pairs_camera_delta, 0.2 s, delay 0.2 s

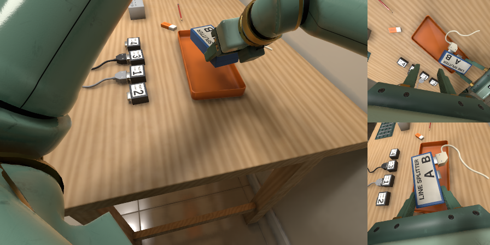R 88 -158 451, -25 0 97, 93 -28 24, 60. L 2 -356 443, 0 65 76, 59 62 -52, 45. Camera 341, 0 -65 -76

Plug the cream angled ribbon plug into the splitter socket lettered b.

R: position x=-2 y=+0 z=+0 rotation rx=+0.0 ry=+0.4 rz=+0.7 grip=-10 | L: position x=-5 y=-2 z=-1 rotation rx=+0.0 ry=+0.3 rz=-0.2
